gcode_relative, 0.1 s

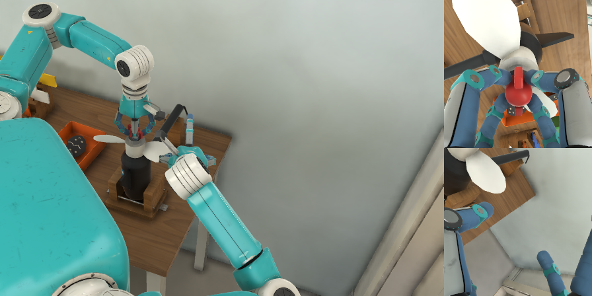R 393 49 1106, 46 69 -56, 83 -55 0, 70, tips 0 -42 123, 96 0 108, 0 41 123, -92 0 112. L 357 244 1052, 0 2 -100, -49 -87 -1, 26, tips 0 19 122, 18 0 122, 0 -20 123, -21 0 122. Base. Camera -68 -611 1877, 48 56 -67, 81 -57 10

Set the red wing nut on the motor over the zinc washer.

T1 G91 G1 X0.0 Y0.0 Z0.0 A0.0 B0.0 C0.0 S70.2
T2 G91 G1 X0.0 Y0.0 Z0.0 A0.0 B0.0 C0.0 S43.2
T2 M100 (thumb) 0.0 10.8 0.0
T2 M100 (index) 9.6 0.0 -0.1
T2 M100 (middle) 0.0 -9.6 -0.1
T2 M100 (ring) -10.7 0.0 0.0
